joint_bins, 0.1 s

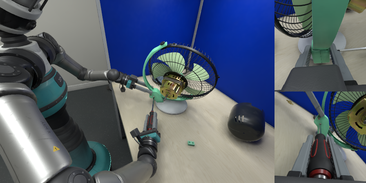R joints 59 60 -106 86 -145 -50 -6, 432 -129 61, 45 89 -1, 75 -37 54, 30. L joints 18 34 -40 117 8 -42 32, 495 38 90, 83 -43 -35, -46 -89 0, 38. Torso joints 157. Camera 256 -515 507, 22 78 -58, 95 -30 -3

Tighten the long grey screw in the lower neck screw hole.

133 127 121 129 135 127 169 0 128 128 128 128 128 128 128 83 128
